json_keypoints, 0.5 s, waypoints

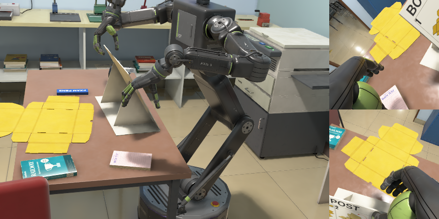R 466 -1 299, -21 44 -87, 93 -20 -32, 46, tips 15 17 124, 21 77 125, 4 77 125, -12 78 122, -27 80 110. L 473 351 196, 0 1 -100, -82 58 0, 96, tips 15 12 123, 21 -106 124, 4 -106 125, -13 -107 122, -28 -104 102. Base. Camera 1053 1533 762, -45 -79 -40, -88 47 8
{"right": {"points": [491.2, -53.4, 404.2, 436.1, 6.0, 309.8, 496.8, -7.1, 288.8], "thumb": [15.0, 16.8, 124.1], "index": [21.0, 77.2, 125.1], "middle": [4.1, 77.5, 125.3], "ring": [-12.4, 77.9, 121.8], "little": [-27.2, 79.9, 109.6]}, "left": {"points": [473.0, 350.3, 315.7, 425.8, 384.6, 195.9, 520.6, 317.7, 195.5], "thumb": [15.1, 12.0, 123.1], "index": [21.1, -105.7, 124.2], "middle": [4.0, -106.2, 125.3], "ring": [-12.5, -106.9, 121.5], "little": [-28.1, -104.4, 102.2]}, "base": [0.0, 0.0, 0.000]}

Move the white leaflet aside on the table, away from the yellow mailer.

{"right": {"points": [478.2, -51.0, 382.8, 428.0, 7.3, 286.6, 479.7, -3.7, 269.1], "thumb": [15.0, 21.9, 124.1], "index": [21.0, 73.2, 125.1], "middle": [4.1, 72.3, 125.3], "ring": [-12.4, 73.0, 121.8], "little": [-27.2, 76.9, 109.6]}, "left": {"points": [473.0, 350.9, 315.6, 425.6, 384.4, 195.6, 521.0, 318.3, 195.7]}}
